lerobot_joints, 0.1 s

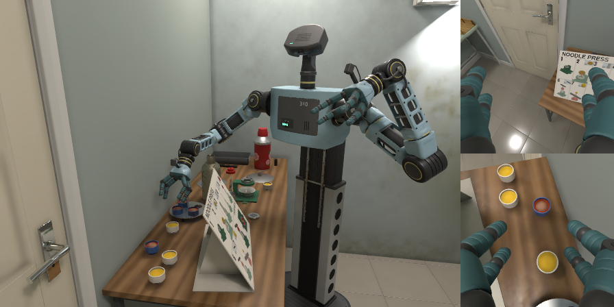R joints 11 52 -23 105 49 -48 94, 558 -269 178, 64 27 -72, 40 -92 0, 67, tips 19 -42 131, 19 42 131, -19 42 131, -19 -42 131. L joints 14 56 43 142 86 -96 97, 398 303 546, 81 -31 -50, -44 -89 -16, 112, tips 19 66 131, 19 -66 131, -19 -66 131, -19 66 131. Torso joints 785. Base. Camera 1178 722 684, -66 -70 -28, -72 69 -1
{"right_j1.pos": 11.1, "right_j2.pos": 51.8, "right_j3.pos": -23.0, "right_j4.pos": 105.3, "right_j5.pos": 48.9, "right_j6.pos": -48.1, "right_j7.pos": 93.8, "right_grip.pos": 60, "right_thumb_x.pos": 18.6, "right_thumb_y.pos": -42.0, "right_thumb_z.pos": 131.4, "right_index_x.pos": 18.6, "right_index_y.pos": 41.7, "right_index_z.pos": 130.9, "right_middle_x.pos": -18.6, "right_middle_y.pos": 42.0, "right_middle_z.pos": 131.2, "right_ring_x.pos": -18.6, "right_ring_y.pos": -42.1, "right_ring_z.pos": 130.8, "left_j1.pos": 13.7, "left_j2.pos": 56.5, "left_j3.pos": 43.0, "left_j4.pos": 142.0, "left_j5.pos": 86.4, "left_j6.pos": -95.6, "left_j7.pos": 97.5, "left_grip.pos": 100, "left_thumb_x.pos": 18.6, "left_thumb_y.pos": 66.1, "left_thumb_z.pos": 131.0, "left_index_x.pos": 18.6, "left_index_y.pos": -66.1, "left_index_z.pos": 131.0, "left_middle_x.pos": -18.6, "left_middle_y.pos": -66.1, "left_middle_z.pos": 131.0, "left_ring_x.pos": -18.6, "left_ring_y.pos": 66.2, "left_ring_z.pos": 131.0, "t1.pos": 784.5, "forward.pos": 0.0, "left.pos": 0.0, "turn_left.pos": 0.0}

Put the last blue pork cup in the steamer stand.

{"right_j1.pos": 10.4, "right_j2.pos": 52.3, "right_j3.pos": -22.6, "right_j4.pos": 105.7, "right_j5.pos": 49.1, "right_j6.pos": -47.8, "right_j7.pos": 93.9, "right_grip.pos": 61, "right_thumb_x.pos": 18.6, "right_thumb_y.pos": -41.9, "right_thumb_z.pos": 131.0, "right_index_x.pos": 18.6, "right_index_y.pos": 41.7, "right_index_z.pos": 130.7, "right_middle_x.pos": -18.6, "right_middle_y.pos": 42.2, "right_middle_z.pos": 131.1, "right_ring_x.pos": -18.6, "right_ring_y.pos": -41.7, "right_ring_z.pos": 130.8, "left_j1.pos": 14.0, "left_j2.pos": 56.6, "left_j3.pos": 43.3, "left_j4.pos": 142.5, "left_j5.pos": 86.8, "left_j6.pos": -95.9, "left_j7.pos": 98.0, "left_grip.pos": 100, "left_thumb_x.pos": 18.6, "left_thumb_y.pos": 66.1, "left_thumb_z.pos": 131.0, "left_index_x.pos": 18.6, "left_index_y.pos": -66.2, "left_index_z.pos": 131.0, "left_middle_x.pos": -18.6, "left_middle_y.pos": -66.2, "left_middle_z.pos": 131.0, "left_ring_x.pos": -18.6, "left_ring_y.pos": 66.2, "left_ring_z.pos": 131.0, "t1.pos": 784.5, "forward.pos": 28.3, "left.pos": 20.6, "turn_left.pos": 0.0}
